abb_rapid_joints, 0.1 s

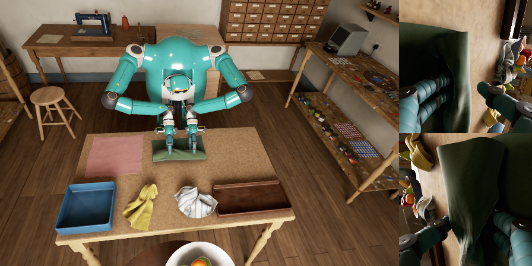R joints 75 38 -94 119 13 -89 -69, 468 -64 41, 79 0 -62, -62 0 -79, 25, tips 0 -21 145, 12 20 147, -12 21 147. L joints 83 37 -103 119 -164 86 120, 469 64 43, 79 -1 -61, 61 2 79, 29, tips 0 24 146, 12 -22 146, -12 -23 146. Torso joints 486. Base. Camera 1316 -81 1000, -71 14 -69, 13 99 7
T_ROB_R: MoveAbsJ [75.1,37.9,-94.0,119.3,12.8,-88.7,-69.5], vmax, fine, tool0;
T_ROB_R: g_MoveTo 24.9;
T_ROB_R: Set_thumb [0.0,-21.1,145.3];
T_ROB_R: Set_index [11.5,20.4,147.1];
T_ROB_R: Set_middle [-11.5,21.4,146.9];
T_ROB_L: MoveAbsJ [83.4,36.9,-102.5,119.3,-163.9,86.1,120.0], vmax, fine, tool0;
T_ROB_L: g_MoveTo 29.5;
T_ROB_L: Set_thumb [0.0,24.1,145.5];
T_ROB_L: Set_index [11.5,-22.1,146.4];
T_ROB_L: Set_middle [-11.5,-22.7,146.4];
Set_torso [486.5];
Set_base [0.0,0.0,0.0];

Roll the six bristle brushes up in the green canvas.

T_ROB_R: MoveAbsJ [73.9,36.3,-97.0,118.5,4.2,-91.7,-66.9], vmax, fine, tool0;
T_ROB_R: g_MoveTo 22.4;
T_ROB_R: Set_thumb [0.0,-19.8,144.9];
T_ROB_R: Set_index [11.5,20.4,147.2];
T_ROB_R: Set_middle [-11.5,19.4,146.4];
T_ROB_L: MoveAbsJ [96.4,28.9,-119.9,118.2,-163.5,86.5,139.0], vmax, fine, tool0;
T_ROB_L: g_MoveTo 30.7;
T_ROB_L: Set_thumb [0.0,24.4,145.6];
T_ROB_L: Set_index [11.5,-22.7,146.6];
T_ROB_L: Set_middle [-11.5,-22.8,146.8];
Set_base [-0.2,-0.2,0.0];
